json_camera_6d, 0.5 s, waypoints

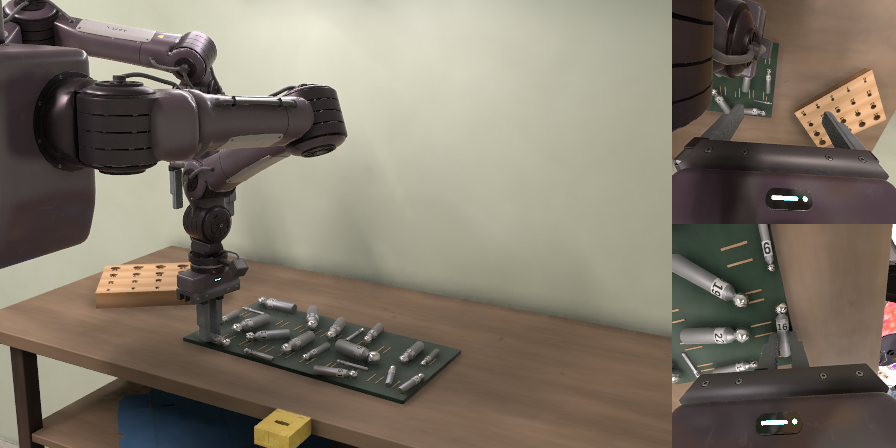R -229 197 1443, -2 97 25, -64 19 -75, 15. L -251 -34 1498, -2 97 26, -88 -14 46, 110. Base. Camera 586, 2 -97 -25
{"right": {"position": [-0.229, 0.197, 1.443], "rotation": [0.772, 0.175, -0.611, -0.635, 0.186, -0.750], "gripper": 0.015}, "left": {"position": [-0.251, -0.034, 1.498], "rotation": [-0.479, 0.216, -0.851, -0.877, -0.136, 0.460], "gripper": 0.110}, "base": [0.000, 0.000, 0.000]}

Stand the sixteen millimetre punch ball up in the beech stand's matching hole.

{"right": {"position": [-0.229, 0.162, 1.436], "rotation": [0.868, 0.166, -0.467, -0.495, 0.249, -0.832], "gripper": 0.000}, "left": {"position": [-0.258, -0.033, 1.507], "rotation": [-0.693, 0.264, -0.671, -0.719, -0.177, 0.672], "gripper": 0.055}, "base": [0.000, 0.000, 0.000]}
